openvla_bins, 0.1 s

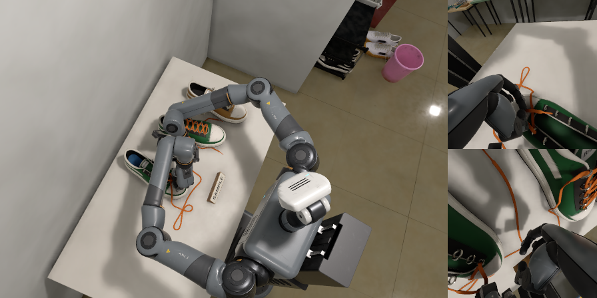R -149 80 1419, 9 99 11, 39 -13 91, 3, tips 17 32 107, 25 61 109, 6 44 75, -13 40 67. L -197 130 1387, -45 17 88, -38 -93 -2, 0, tips 17 -39 108, 24 -51 110, 6 -45 63, -14 -42 56. Base. Camera 1452, 11 -34 -93

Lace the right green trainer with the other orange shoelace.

128 128 128 128 128 128 10 128 128 128 128 128 128 128 128 128 128 128 128 127 129 130 128 123 130 0 128 128 128 128 128 128 128 128 128 128 128 128 128 128 128
